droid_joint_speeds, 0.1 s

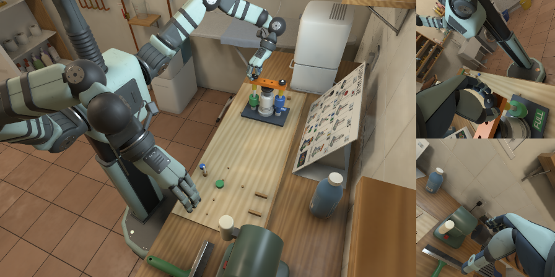R joints 152 28 54 89 67 -23 -32, 537 -187 418, 0 0 -100, 100 0 0, 81, tips 13 -10 103, 18 89 104, 3 90 105, -11 90 102. L joints 151 45 -34 77 -38 -86 -116, 361 488 212, 0 0 -100, 25 97 0, 32, tips 13 -17 104, 20 -61 105, 6 -62 105, -8 -35 48. Torso joints 827. Base. Camera 786 -354 883, -44 50 -75, 81 57 -9

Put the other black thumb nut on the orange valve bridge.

[0.01, 0.00, 0.00, 0.01, 0.00, 0.00, 0.00, 0.00, 0.000, 0.000, 0.000, 0.000, 0.000, 0.000, 0.000, 0.000, 0.000, 0.000, 0.000, 0.000, 0.90, -0.06, -0.63, 0.81, 0.52, 1.26, 1.01, 0.57, 0.000, 0.000, 0.000, 0.000, 0.000, 0.000, 0.009, 0.016, -0.003, 0.000, -0.003, 0.020, 0.000, 0.000, 0.000, 0.00]
